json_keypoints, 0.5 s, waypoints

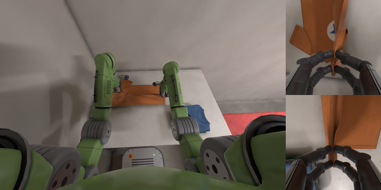R 512 -178 125, 1 0 -100, 100 1 1, 0, tips 18 -9 145, 18 7 144, -18 8 144, -18 -8 144. L 519 146 206, 11 0 -99, -99 0 -11, 0, tips 19 8 144, 18 -6 144, -18 -8 145, -18 8 144. Base. Head -3 58. Camera 102 -4 783, 53 -3 -85, -5 -100 0
{"right": {"points": [511.6, -178.1, 245.2, 502.1, -178.1, 125.1, 522.6, -178.0, 125.3], "thumb": [18.4, -9.3, 144.5], "index": [18.4, 7.1, 143.5], "middle": [-18.4, 8.0, 144.1], "ring": [-18.4, -8.2, 144.2]}, "left": {"points": [506.1, 146.4, 325.1, 509.0, 146.0, 204.7, 528.8, 146.0, 206.9], "thumb": [18.6, 8.5, 144.4], "index": [18.4, -6.4, 144.1], "middle": [-18.4, -8.0, 144.7], "ring": [-18.4, 7.9, 144.1]}, "base": [0.0, 0.0, 0.000], "head": [-0.051, 1.011]}

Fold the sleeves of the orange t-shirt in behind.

{"right": {"points": [507.4, -179.0, 255.0, 502.1, -179.1, 134.7, 522.1, -179.0, 135.5], "thumb": [18.4, 9.7, 134.4], "index": [18.4, -18.3, 128.7], "middle": [-18.4, -19.0, 128.4], "ring": [-18.4, 18.0, 128.6]}, "left": {"points": [502.0, 146.5, 334.7, 508.9, 146.0, 214.4, 528.9, 145.9, 217.3], "thumb": [18.6, -10.5, 134.5], "index": [18.4, 20.4, 128.0], "middle": [-18.4, 20.2, 128.2], "ring": [-18.4, -19.0, 128.6]}, "base": [0.3, 0.0, 0.000]}
